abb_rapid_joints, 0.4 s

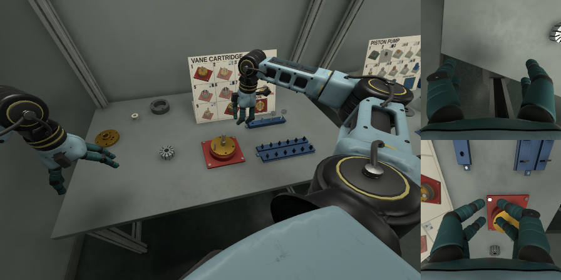R joints 75 79 -76 96 -92 89 40, 447 -438 126, -1 1 -100, -92 39 1, 18, tips 19 -17 131, 19 17 131, -19 17 131, -19 -17 131. L joints 96 30 -92 91 -85 90 -29, 495 95 176, 0 0 -100, 0 -100 0, 112, tips 19 66 131, 19 -66 131, -19 -66 131, -19 66 131. Torso joints 680. Base. Camera 117 -47 576, 53 -38 -76, -58 -81 0
T_ROB_R: MoveAbsJ [74.8,79.4,-76.1,96.5,-92.1,89.2,39.8], vmax, fine, tool0;
T_ROB_R: g_MoveTo 18.4;
T_ROB_R: Set_thumb [18.6,-17.2,130.9];
T_ROB_R: Set_index [18.6,17.4,131.3];
T_ROB_R: Set_middle [-18.6,16.6,130.8];
T_ROB_R: Set_ring [-18.6,-17.4,131.4];
T_ROB_L: MoveAbsJ [95.7,30.3,-92.1,91.4,-85.3,90.3,-28.9], vmax, fine, tool0;
T_ROB_L: g_MoveTo 111.7;
T_ROB_L: Set_thumb [18.6,66.1,131.0];
T_ROB_L: Set_index [18.6,-66.1,131.0];
T_ROB_L: Set_middle [-18.6,-66.1,131.0];
T_ROB_L: Set_ring [-18.6,66.2,131.0];
Set_torso [679.5];
Set_base [0.0,0.0,0.0];

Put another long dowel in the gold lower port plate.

T_ROB_R: MoveAbsJ [73.6,77.9,-80.7,72.5,-91.1,82.4,5.3], vmax, fine, tool0;
T_ROB_R: g_MoveTo 18.3;
T_ROB_R: Set_thumb [18.6,-18.0,130.9];
T_ROB_R: Set_index [18.6,17.7,131.2];
T_ROB_R: Set_middle [-18.6,16.2,130.8];
T_ROB_R: Set_ring [-18.6,-17.3,131.5];
T_ROB_L: MoveAbsJ [95.7,30.3,-92.2,91.4,-85.3,90.3,-29.0], vmax, fine, tool0;
